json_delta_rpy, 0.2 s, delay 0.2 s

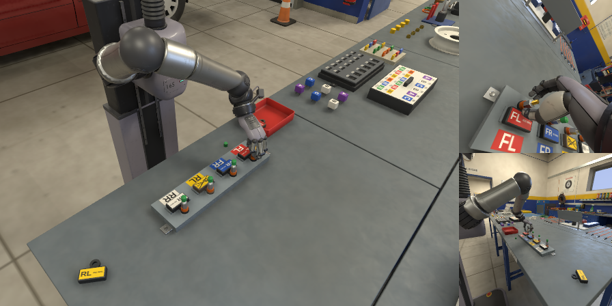R 451 21 904, 0 0 -100, 97 -26 0, 24, tips 12 21 105, 20 58 105, 5 58 105, -8 34 55. Base. Camera 852 -548 1524, -49 55 -68, 72 69 4

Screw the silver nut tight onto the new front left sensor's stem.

{"arm": {"position": {"x": -0.3, "y": 0.2, "z": 0.3}, "rotation": {"roll": 0.1, "pitch": -0.2, "yaw": 15.9}}}
